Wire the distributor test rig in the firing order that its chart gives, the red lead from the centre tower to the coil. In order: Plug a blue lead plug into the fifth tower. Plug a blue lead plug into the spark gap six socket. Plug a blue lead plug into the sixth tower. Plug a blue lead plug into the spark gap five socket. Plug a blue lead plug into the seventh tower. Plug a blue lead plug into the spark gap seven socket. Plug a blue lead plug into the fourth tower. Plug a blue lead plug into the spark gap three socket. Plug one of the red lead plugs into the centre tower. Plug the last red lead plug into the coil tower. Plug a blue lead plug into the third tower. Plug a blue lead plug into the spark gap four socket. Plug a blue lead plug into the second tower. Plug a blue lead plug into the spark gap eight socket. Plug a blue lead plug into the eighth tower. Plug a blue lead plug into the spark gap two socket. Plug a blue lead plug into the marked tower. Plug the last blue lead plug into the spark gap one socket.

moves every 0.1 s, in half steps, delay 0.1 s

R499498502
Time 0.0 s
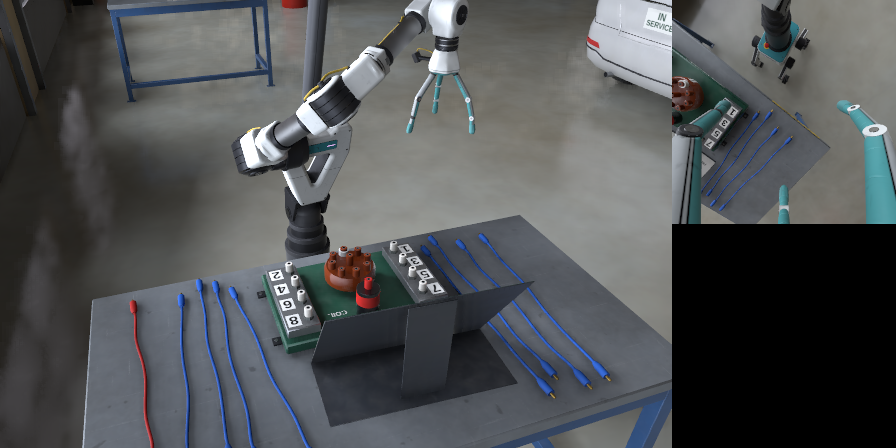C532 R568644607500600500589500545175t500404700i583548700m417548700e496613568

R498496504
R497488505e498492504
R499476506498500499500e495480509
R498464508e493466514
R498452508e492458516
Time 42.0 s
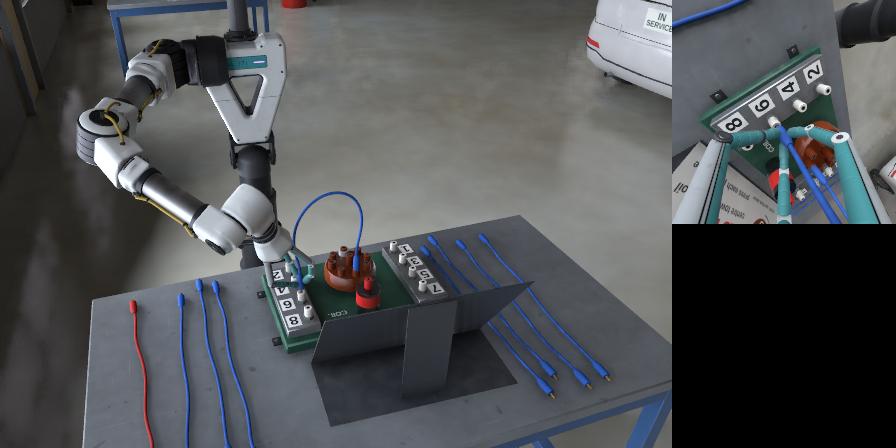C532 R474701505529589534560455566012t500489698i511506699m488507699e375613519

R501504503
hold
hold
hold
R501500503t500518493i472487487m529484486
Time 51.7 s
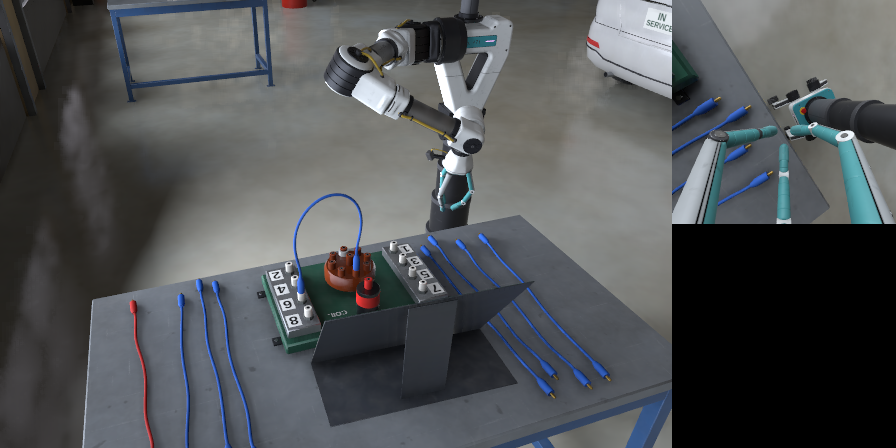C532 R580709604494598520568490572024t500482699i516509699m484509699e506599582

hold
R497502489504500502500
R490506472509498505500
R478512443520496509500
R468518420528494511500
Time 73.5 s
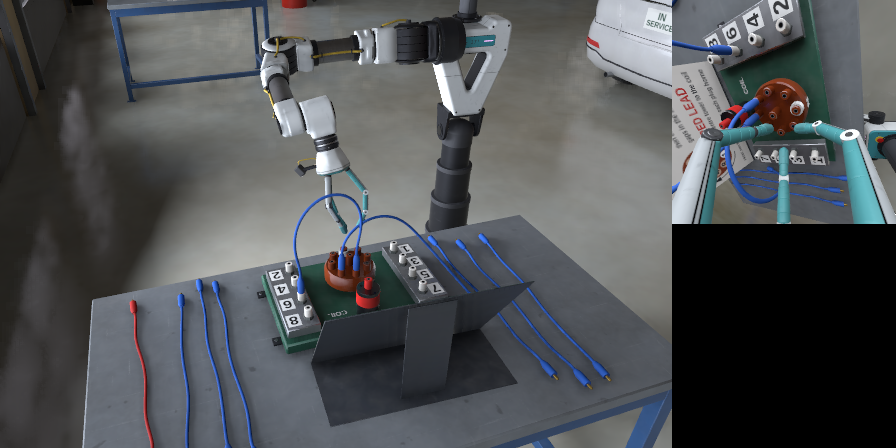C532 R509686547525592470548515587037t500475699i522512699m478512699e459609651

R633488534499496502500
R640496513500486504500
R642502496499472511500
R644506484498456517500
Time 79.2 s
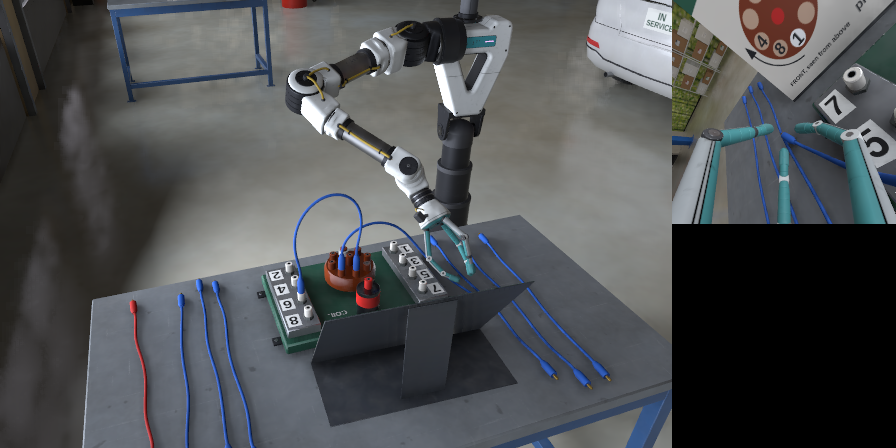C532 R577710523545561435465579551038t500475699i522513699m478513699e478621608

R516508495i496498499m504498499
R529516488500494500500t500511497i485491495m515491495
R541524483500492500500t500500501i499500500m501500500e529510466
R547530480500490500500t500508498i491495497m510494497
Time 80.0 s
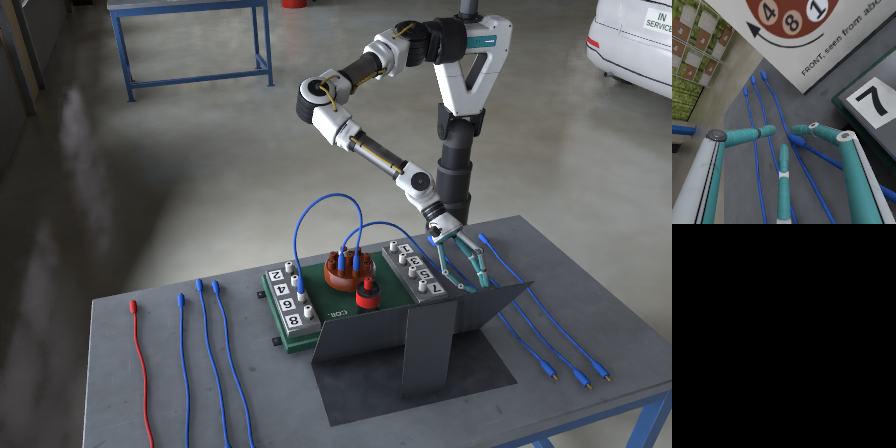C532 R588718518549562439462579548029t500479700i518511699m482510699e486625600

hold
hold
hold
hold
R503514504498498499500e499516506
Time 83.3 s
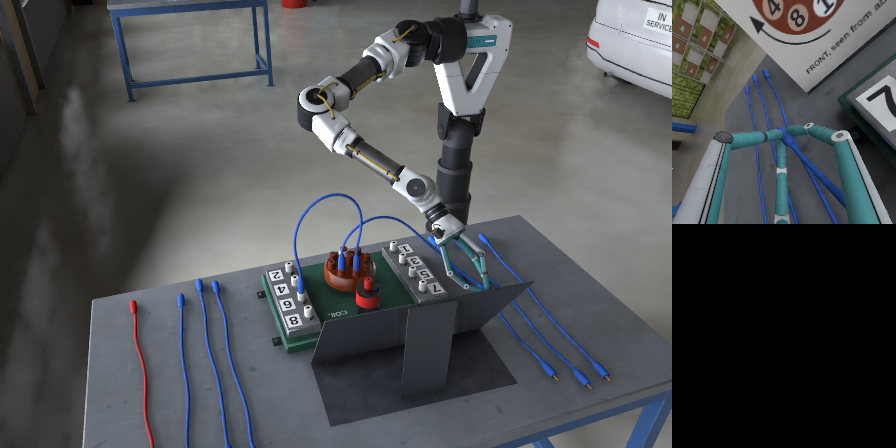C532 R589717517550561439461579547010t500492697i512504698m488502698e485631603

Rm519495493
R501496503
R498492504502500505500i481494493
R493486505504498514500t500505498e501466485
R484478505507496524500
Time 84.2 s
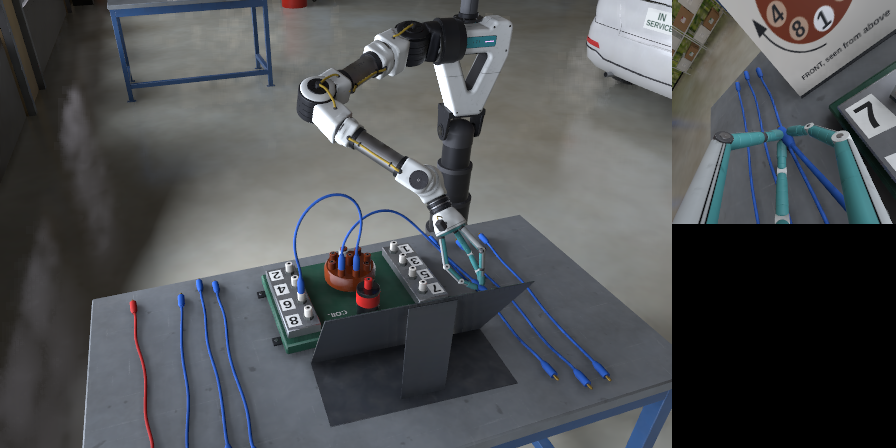C532 R584714518541572444447569550009t500492696i512504698m488503698e486622599

R469464511520488544500
R468464510520488544500
R468464510520488544500m520496493
R466464509520486543500
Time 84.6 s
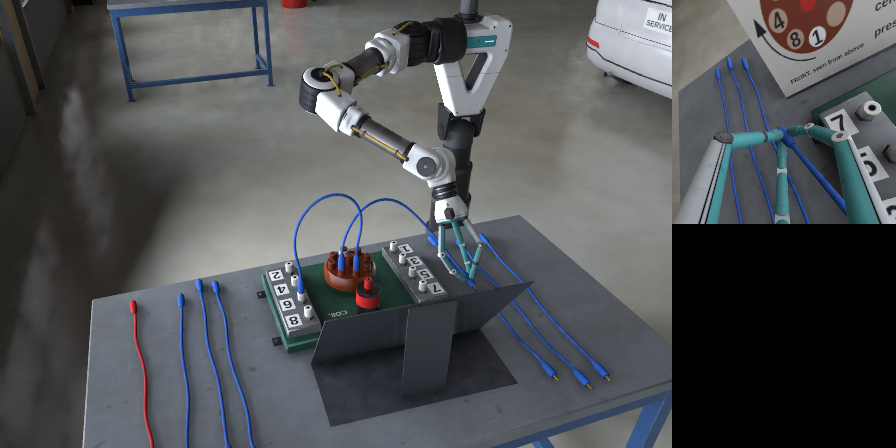C532 R578710520525585453429549551009t500492696i512504698m488503699e488615595

R468466508520486543500e529464470
R468466508521486541500i480494493m519496493e535464469
R468466508523486542500
R468466508523486542500
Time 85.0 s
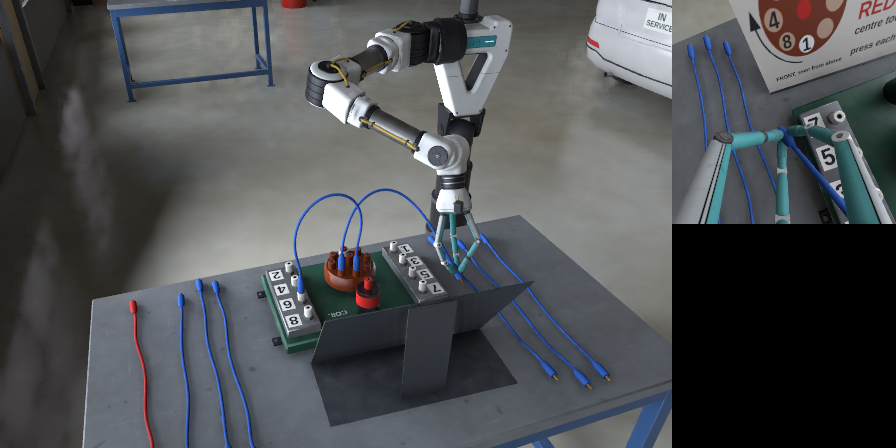C532 R571705522507593464416525549009t500492696i512504698m488503699e493609590

R468466508524484540500
R468468508524484540500
R467468507527484539500i480494493
R468470508527486539500m520497493
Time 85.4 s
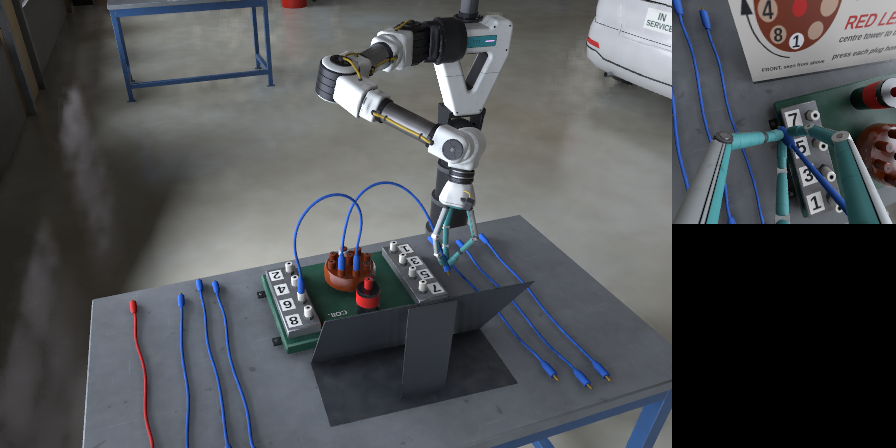C532 R564700524488596477410499543009t500492696i512504698m488503699e500604585

R468468508528486537500
R468470508528486537500t500504499
R468470508529486536500
R468474508529486536500i480495493
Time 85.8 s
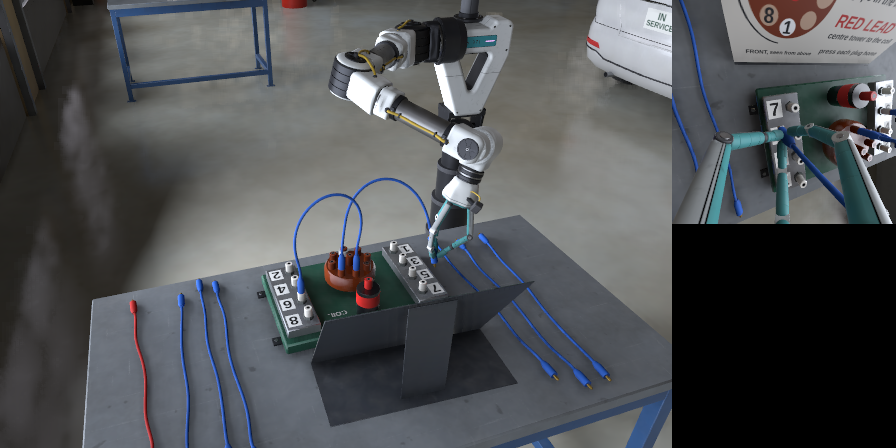C532 R556695526466594491410470531009t500492697i512505699m488503699e511600579

R468484508527488530500
R468500508519492524500
R471512507512494515500
R476520507
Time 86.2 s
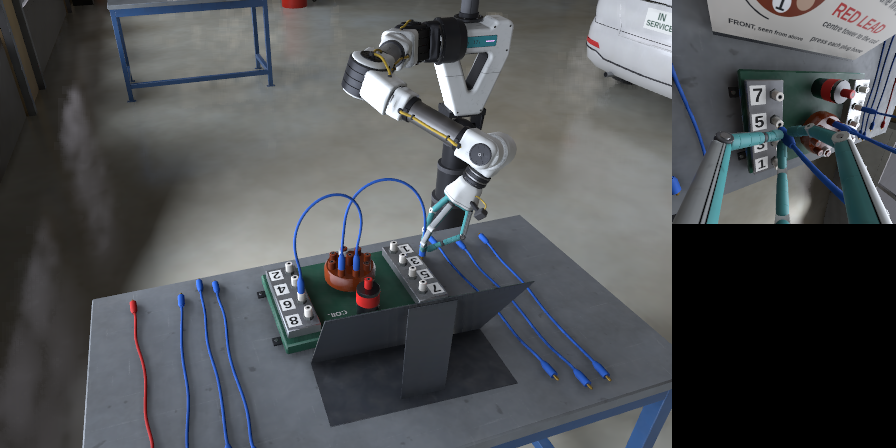C532 R551693527453588501414454521009t500492697i512505699m488503699e516600576

R485518508m520497493
R493510505501500503500
hold
R501498503
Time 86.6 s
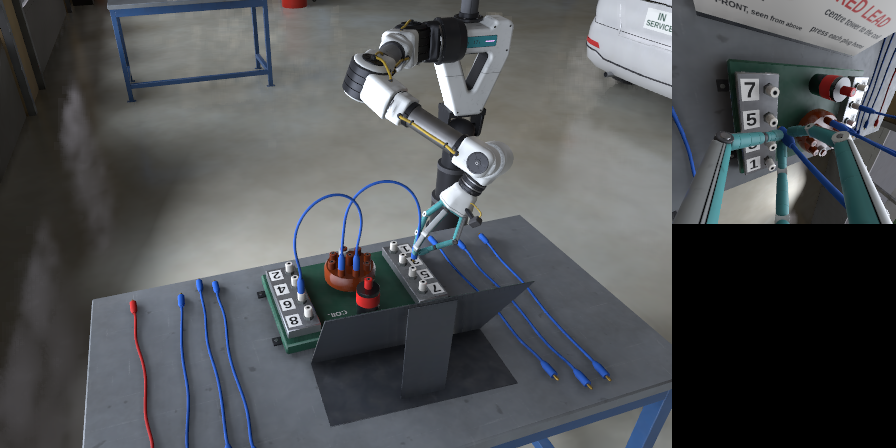C532 R547696528450586503415450519009t500492697i512505699m488503699e517602576

R501498503500500500500m520498493
hold
hold
R502500501500500496500
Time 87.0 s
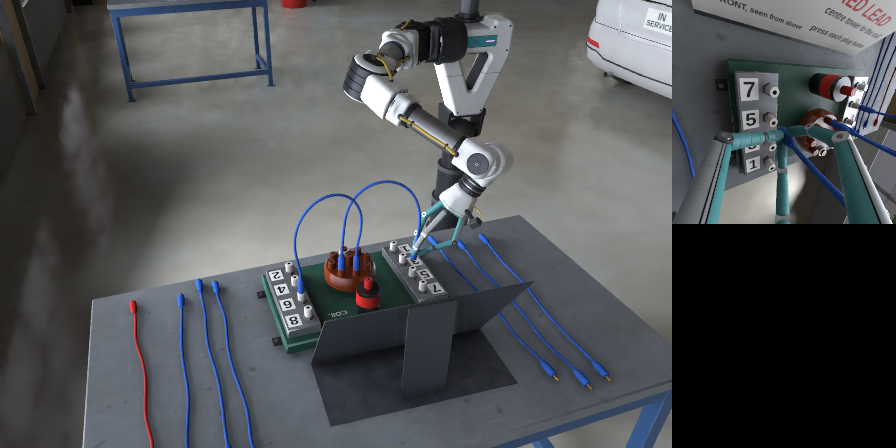C532 R547696528449586503416450519009t500493697i512505699m488504699e517602576

R502504501501502489500
R500508500502502483500
R498512499503504481500
R498512499501504485500t500503499
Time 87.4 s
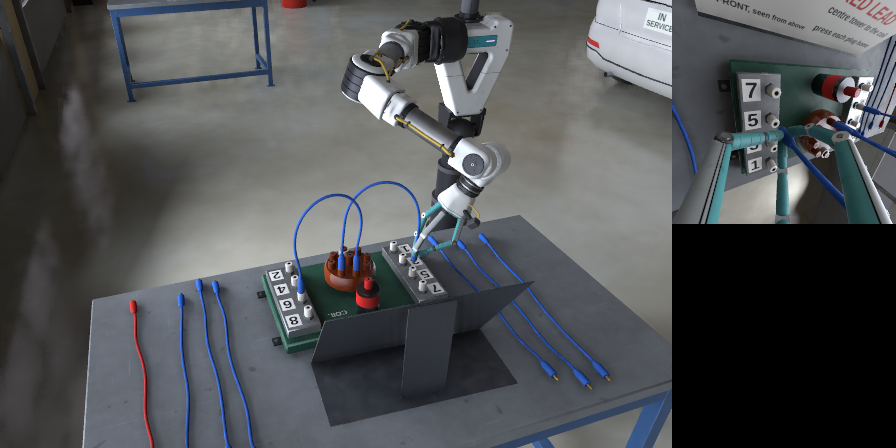C532 R547697528453588504414453519009t500493697i512505699m488504699e515602577

R498512504
R497510505
R495510509
R496510507
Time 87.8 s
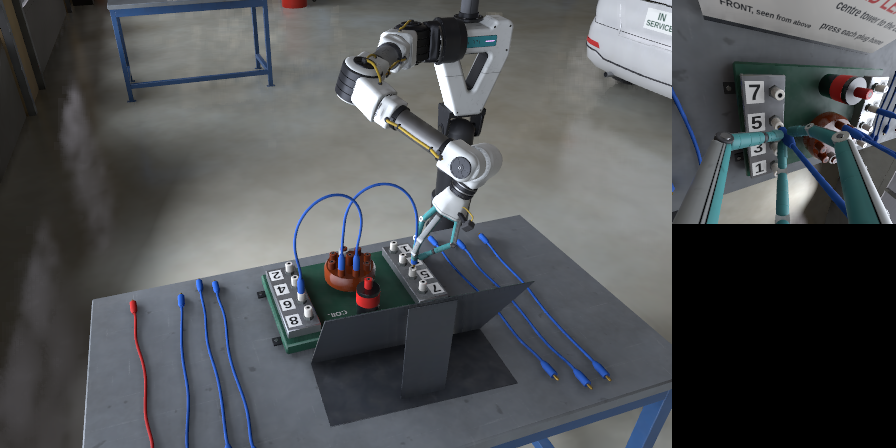C532 R547700528459591505411459520009t500492697i512505699m488504699e512604578

R499512506
R501508503
hold
hold
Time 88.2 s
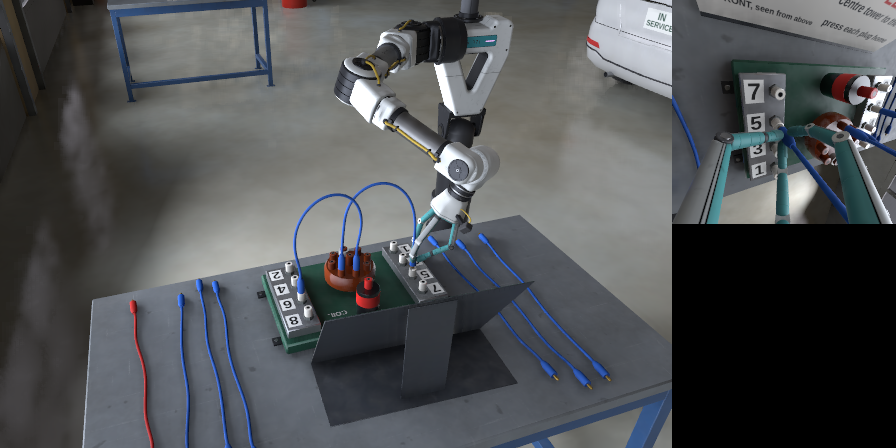C532 R546702528459591505411459520009t500493697i512505699m488504699e511605579

hold
hold
hold
hold
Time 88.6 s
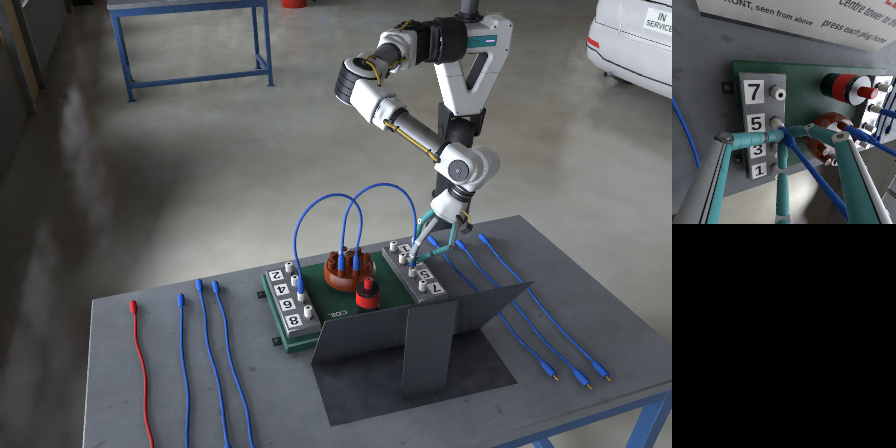C532 R546702528459591505411459520009t500493696i512505699m488504699e512605579

R501508503t500506498i474492490m526495491
R503514504502500501500t500515493i464486482m536489483
Rt500518492i460483479m540486480
Rt500513495i469487486m530488486
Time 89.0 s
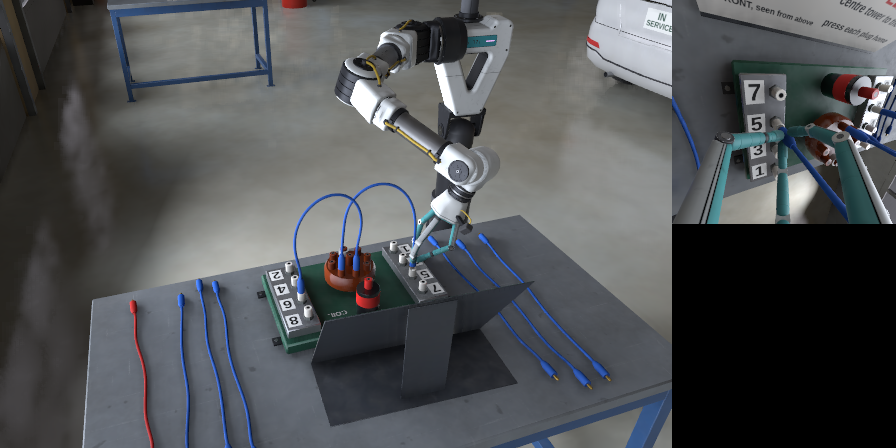C532 R546702528459591505411459520008t500494696i512505698m489504699e512605578

R501502503t500503500i489495497m511496497
R498500504t500497501i501500500m499501500
R496496503503500499500t500496501i502500500
R494494503504502497500t500496500i502500500m499502500
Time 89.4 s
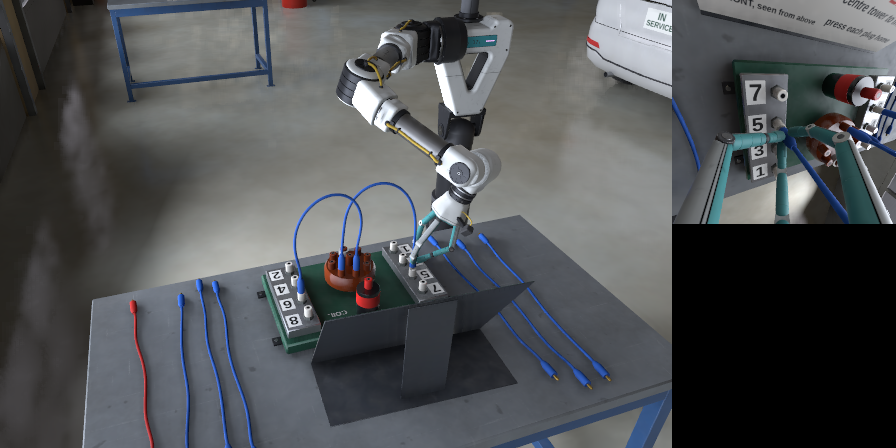C532 R547703528459591506411459520009t500495696i512507699m488503699e513605578

R492492502504502497500t500497500i502501500m498502500
R494490503504502497500t500497500m498503500
R496492503
hold
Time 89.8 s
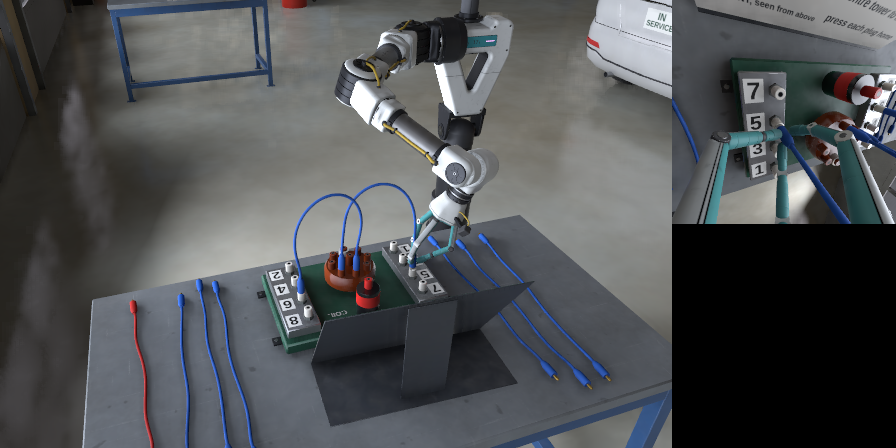C532 R545702528460591508411459520016t500489696i515507699m485505698e512605579

Rt500501500
Rt500493503i499501501m501502501
Ri497500501m503501501
Ri496499501m503500501
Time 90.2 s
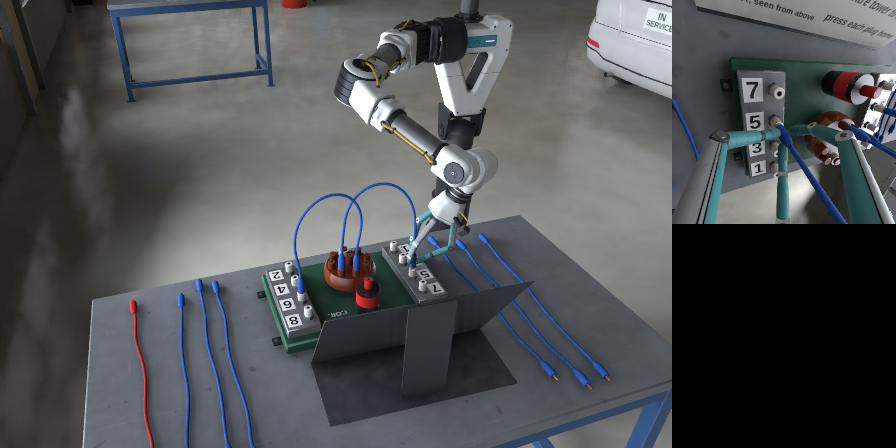C532 R545702528461591509411460519019t500486697i515508699m485507699e511605579

Ri495498500m504498500
Ri495497500m504498500
Ri495497500m501500500
Rt500507498i491495496m509495497
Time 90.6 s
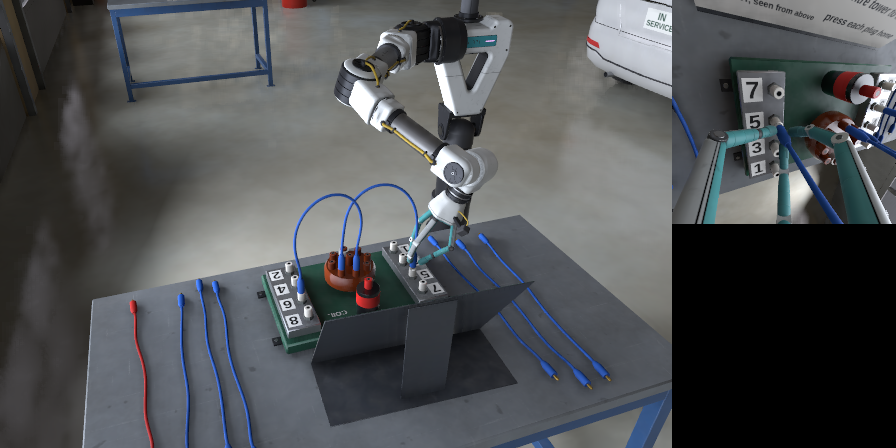C532 R545702528460591508411460519018t500481699i511507700m488507700e511605579

Rt500517494i479488489m521488490
Rt500526489i467481481m533481482
Rt500521491i469483483m531483483
Rt500520493m531483484
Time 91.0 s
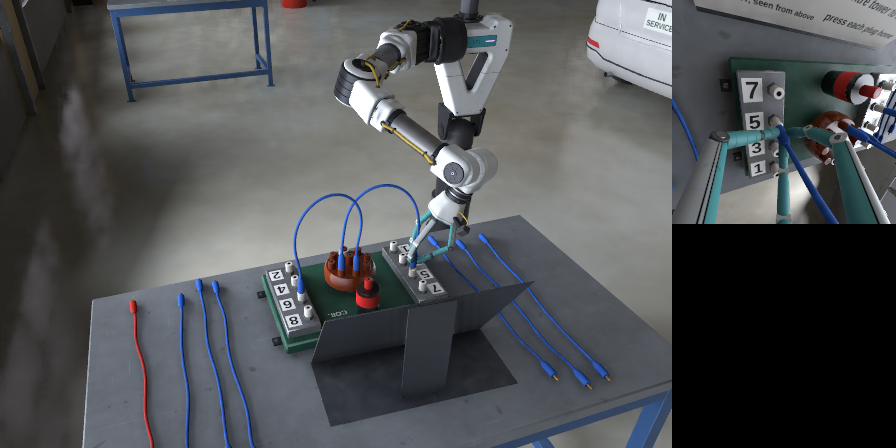C532 R545702528461591508411460519011t500487697i509505699m490505699e511605579

Rt500519493
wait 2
R498498504501500494500
R494498503500500487500
hold
R496500503
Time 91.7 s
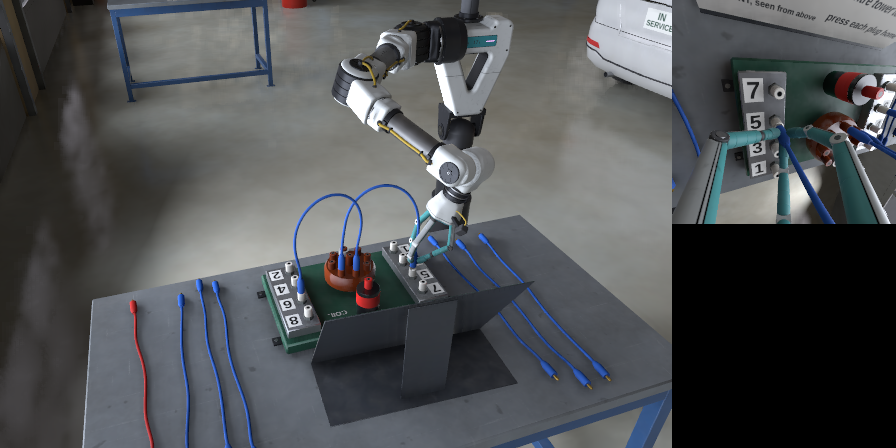C532 R545702528465593509409464519011t500487697i509505699m489505699e508605580

R501506503m532484484
R502512501t500520492i468482482m534483482
R501518503t500523491i464480480m537481480
R501524503
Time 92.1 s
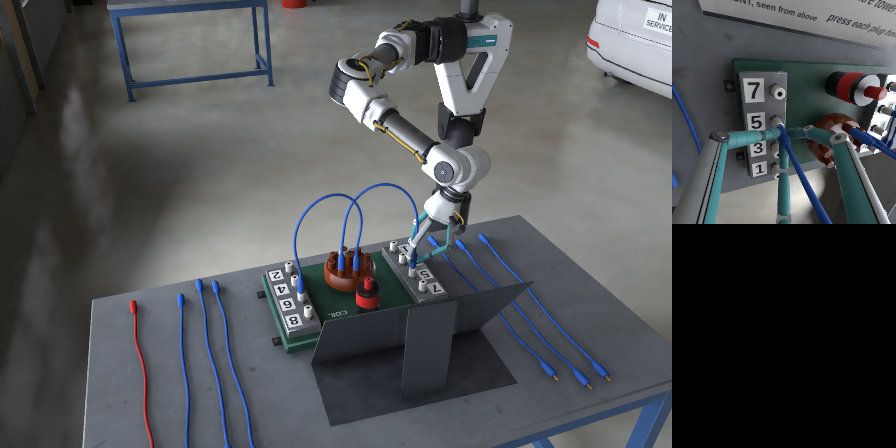C532 R545702528466594509408465519010t500488696i509506699m490506699e508606580

R501528503t500521492
R501530503i465479480m536480480
R501526503t500522491m535479481
hold
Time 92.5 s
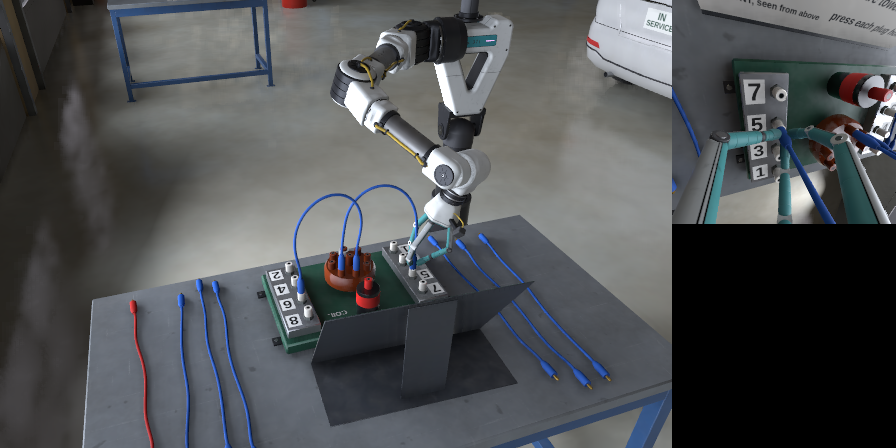C532 R545704528466594508408465520010t500489696i509507699m490508698e509607580

R498514504
R498506504501500498500
R495500504
R495494504
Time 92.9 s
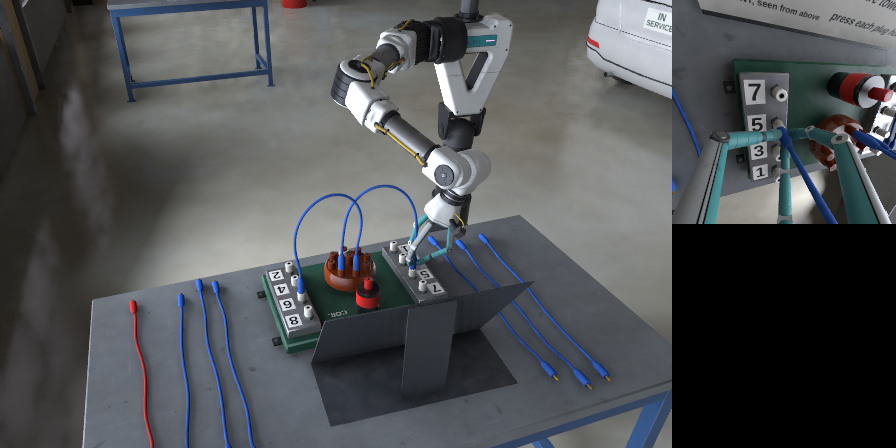C532 R545704528466594509408465519010t500490695i509507699m490508699e509607580

R497494505e494492503
hold
hold
Rt500524490i465481481m535481481
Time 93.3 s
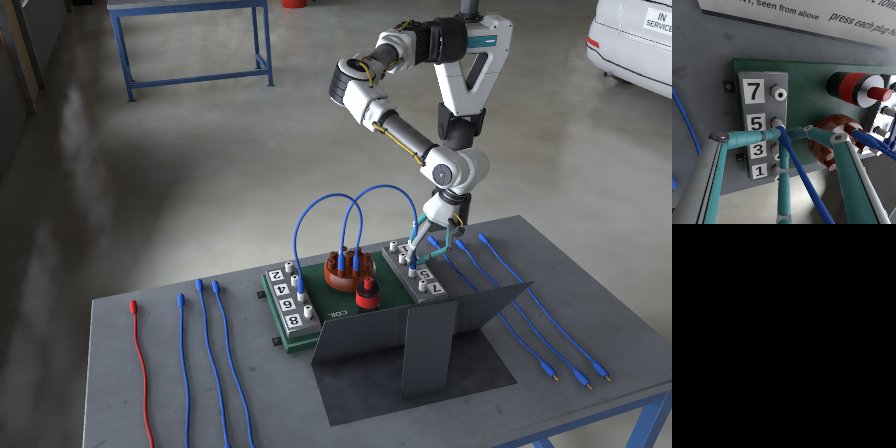C532 R545704528467594509408466519010t500488696i509506699m490506699e508606580

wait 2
Rt500512496i482490492m518490492
R501498503t500499500i500499500m500499500
Ri501500500m499500500
Rt500499500i501501500m499501500
R511492501t500499500i501501500m499501500
R523482499
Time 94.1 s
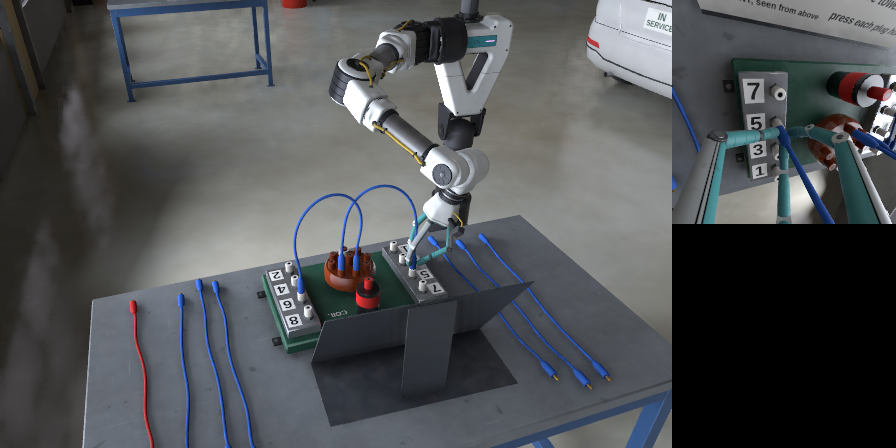C532 R545704528467594509408466519016t500485697i511507699m488507699e508605580

R543468496500502500500
R561460496499508502500t500503499i498499499m502499499
R569466507499524502500t500504499
R567482524500542504500t500502501i501501500m498501500
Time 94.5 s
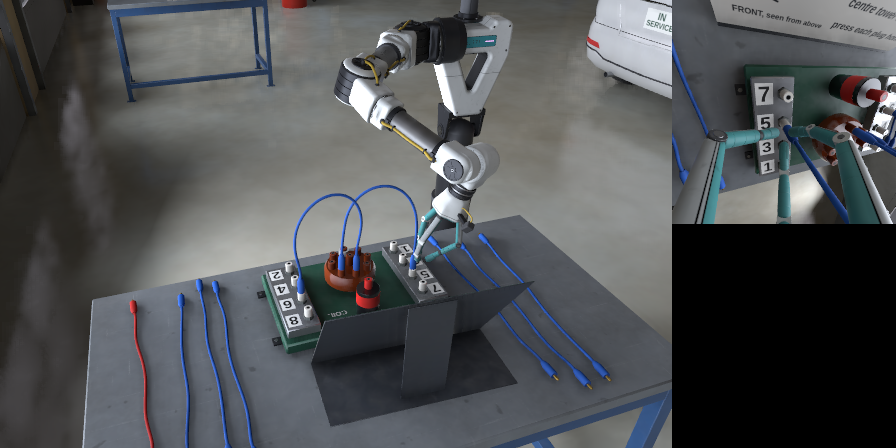C532 R551699527467594509409465522015t500486696i511507699m488507699e512604578

R558500544499562506500t500497503i504502501
R551514558499576511500t500495503m496502501
R546524567497586514500
R544528571500588518500t500498501i502501500
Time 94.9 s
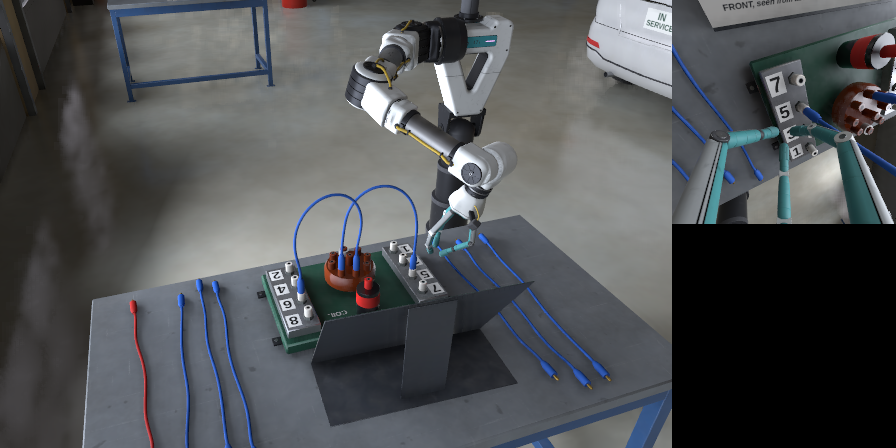C532 R562700536468592522427462556022t500483699i515509700m485509699e519607575

R540530573499588522500
R538530574500588525500t500499500i501500500
R532532576501588528500e513532498
R528534576501588532500
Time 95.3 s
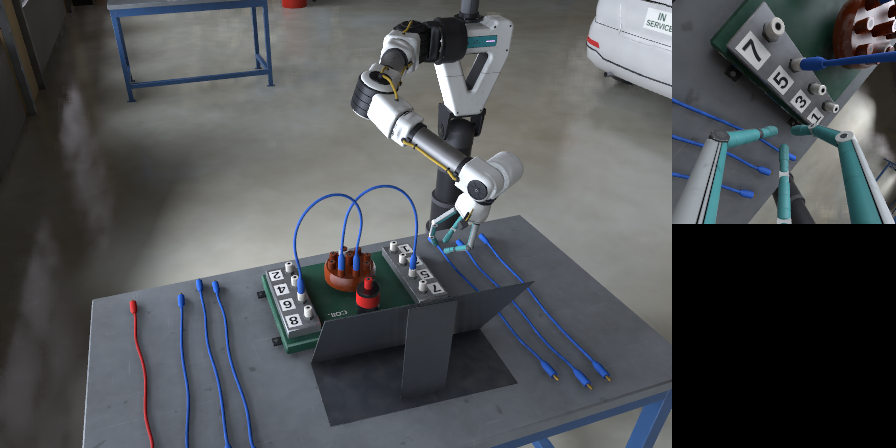C532 R568705549471588537468455583024t500482699i516509700m484509699e522613575

R520538578502586535500
R513538577504584539500
R504540579505582541500
R496540577506580544500
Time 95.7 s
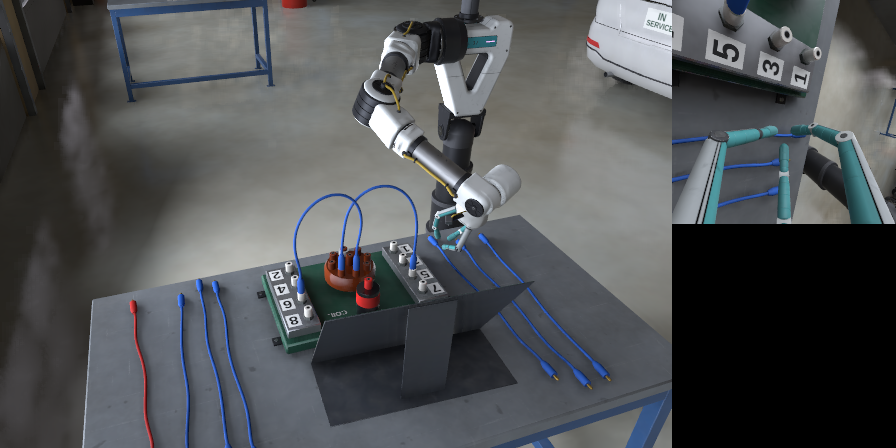C532 R571711561474583550513452587024t500482699i516509700m484509699e523617575

R489540576505574546500
R488538570505568546500
R490530558504556539500
R491522543505542530500
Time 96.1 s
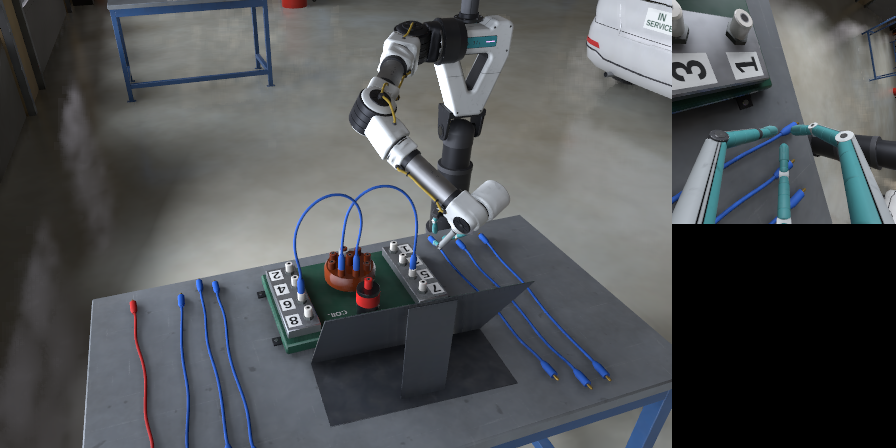C532 R569717573478575562558459570024t500482699i516509700m484509699e521623576

R496512525502524517500
hold
hold
R503498504
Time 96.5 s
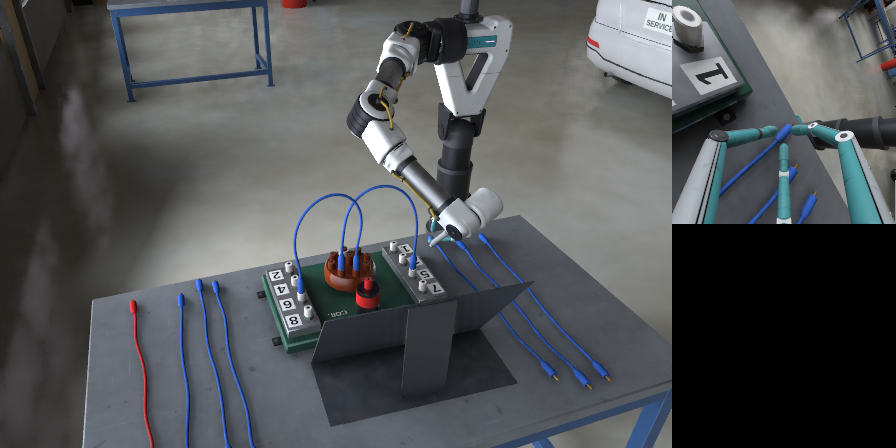C532 R568719577479572566571465561024t500482699i516509700m484509699e520626577

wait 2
R505506512500498500500
R508516520
R510524528502496501500
R510528528
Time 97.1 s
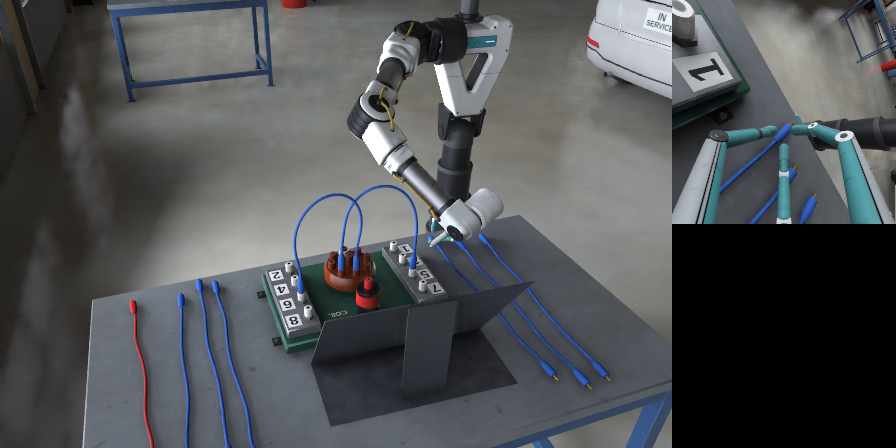C532 R569721580479572566571465561024t500482699i516509700m484509699e520627578

R508530523500496500500
R504532514t500502500i497499500m502499500
R503526506t500504500i495498500m504498500
R502516501t500504500i495498500
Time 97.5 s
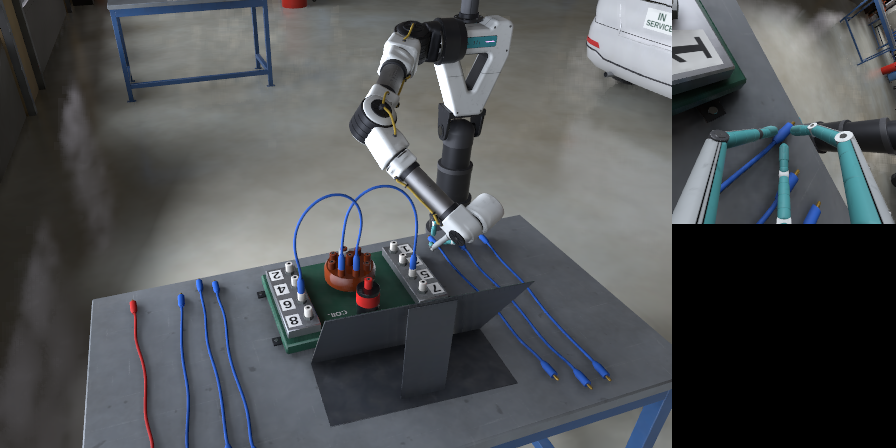C532 R570726582477572566570465562021t500483699i515509700m485509699e521630578

R503508499t500504500i496497500m504498500
R502502501t500501500i496497500m504497500
R501500507t500503499i494496498m505496498
R496498516497500501500t500506498i490494496m508494497
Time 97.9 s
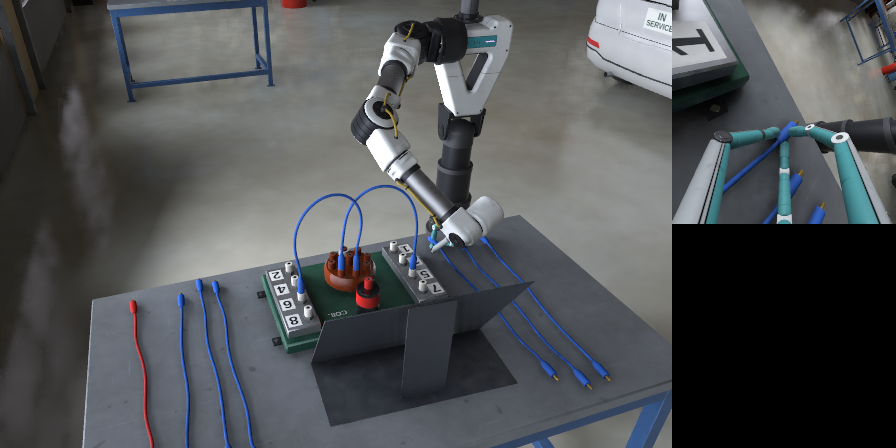C532 R570727582477572566570465562015t500487699i512507700m489507700e522631578

R490496536494500499500m507495497
R482494556492500498500
R473492581490502497500e430478526
R468494594490502497500
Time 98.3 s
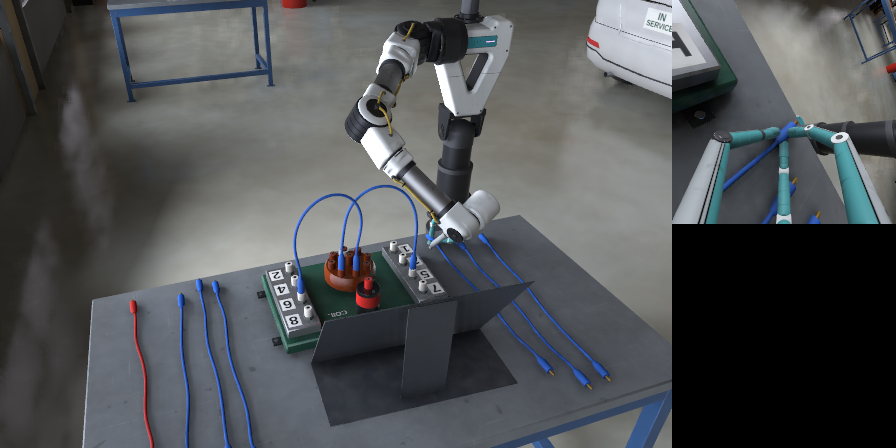C532 R568727587478574564569466563013t500487699i511506699m489506699e518630579

R468500599488502496500t500507497i491495496m509495496
R473506594488502496500t500508497i489494496m510494496
R477512583490502497500t500509497i489494496m511493495
R480516568493502496500t500509497i490494496m512491495
